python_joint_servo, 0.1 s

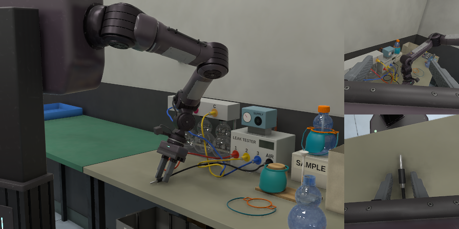R joints 68 37 -106 79 -67 13 -22, 376 -178 17, -40 21 -89, 45 89 0, 34. L joints 29 67 -17 108 -42 48 -109, 493 159 478, 15 -99 -7, -98 -16 13, 110. Torso joints 812. Base. Camera -958 -907 522, 87 45 -18, 46 -89 0
right.servo_j([1.185, 0.645, -1.857, 1.371, -1.172, 0.231, -0.389])
right.gripper.move(0.034)
left.servo_j([0.508, 1.176, -0.296, 1.890, -0.737, 0.830, -1.899])
left.gripper.move(0.110)
torso.move(0.812)
base.move(0.000, 0.000, 0.000)

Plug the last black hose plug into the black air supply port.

right.gripper.move(0.003)
